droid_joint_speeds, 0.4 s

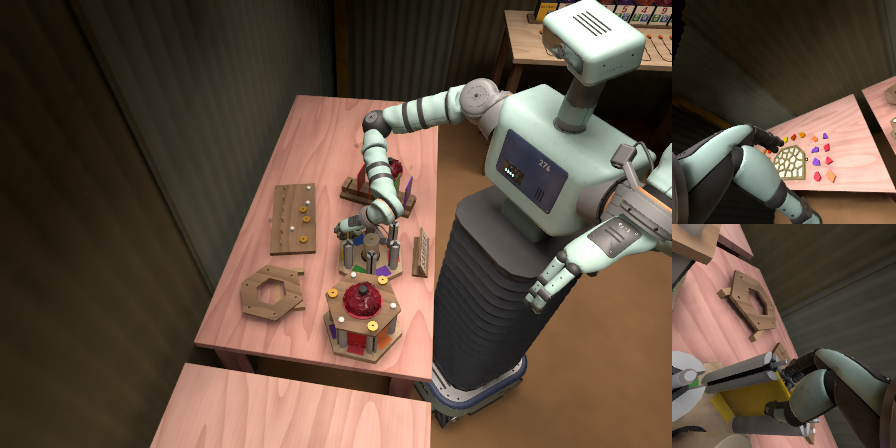R joints 49 51 -73 112 67 -125 138, 426 -254 982, -7 -29 -95, 88 -46 7, 19, tips 13 24 105, 20 54 105, 5 55 106. L joints 119 86 -68 86 141 -122 72, 422 343 1529, 0 0 -100, -100 0 0, 81, tips 13 10 103, 18 -89 104, 3 -90 105. Torso joints 411. Base. Camera 791 481 1987, -27 -60 -76, -90 44 -3

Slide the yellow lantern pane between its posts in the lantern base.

[0.08, 0.08, 0.10, 0.16, 0.26, -0.21, 0.09, 0.77, 0.000, 0.000, 0.000, 0.000, 0.000, 0.000, 0.000, 0.000, 0.000, 0.00, 0.00, 0.00, 0.00, 0.00, 0.00, 0.00, 0.00, 0.000, 0.000, 0.000, 0.000, 0.000, 0.000, 0.000, 0.000, 0.000, 0.000, 0.000, 0.000, 0.000]
